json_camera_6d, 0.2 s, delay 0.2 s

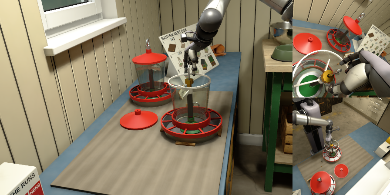R 155 -97 1020, -4 96 29, -25 -29 92, 37, tips 13 5 105, 13 73 106, 6 37 62, -8 34 55. Base. Camera 569, -10 -92 -39
{"arm": {"position": [0.155, -0.097, 1.020], "rotation": [-0.968, 0.038, -0.247, -0.247, -0.292, 0.924], "gripper": 0.037, "thumb": [0.013, 0.005, 0.105], "index": [0.013, 0.073, 0.106], "middle": [0.006, 0.037, 0.062], "ring": [-0.008, 0.034, 0.055]}, "base": [0.000, 0.000, 0.000]}

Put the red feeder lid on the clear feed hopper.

{"arm": {"position": [0.087, -0.143, 1.051], "rotation": [-0.900, -0.021, -0.435, -0.416, -0.256, 0.873], "gripper": 0.037, "thumb": [0.013, 0.005, 0.105], "index": [0.013, 0.073, 0.106], "middle": [0.006, 0.036, 0.061], "ring": [-0.009, 0.034, 0.055]}, "base": [0.000, 0.000, 0.000]}
